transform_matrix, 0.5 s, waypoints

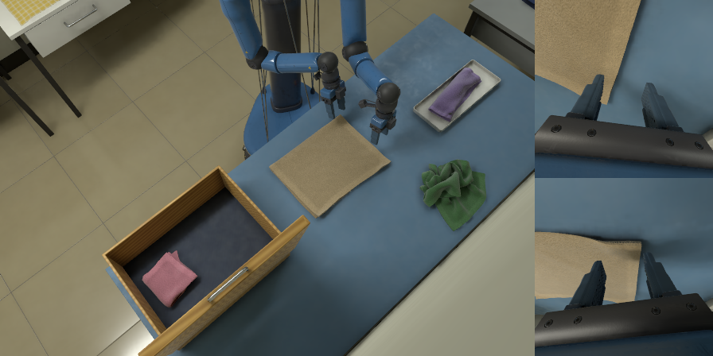R 395 108 888, 38 11 -92, -57 81 -14, 54. L 548 235 890, 17 -5 -98, -56 81 -14, 55. Base. Camera 1364 -270 2425, -44 3 -90, 20 98 -7
right matrix: -0.730 -0.570 0.376 0.395 -0.578 0.809 0.105 0.108 -0.365 -0.141 -0.920 0.888; gripper: 0.054
left matrix: -0.807 -0.564 0.175 0.548 -0.579 0.814 -0.046 0.235 -0.116 -0.138 -0.984 0.890; gripper: 0.055
base: 0.000 0.000 0.000

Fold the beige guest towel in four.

right matrix: -0.730 -0.570 0.377 0.395 -0.577 0.810 0.107 0.106 -0.366 -0.139 -0.920 0.888
left matrix: -0.807 -0.564 0.176 0.548 -0.579 0.814 -0.044 0.233 -0.119 -0.137 -0.983 0.891
base: 0.024 0.067 -0.125
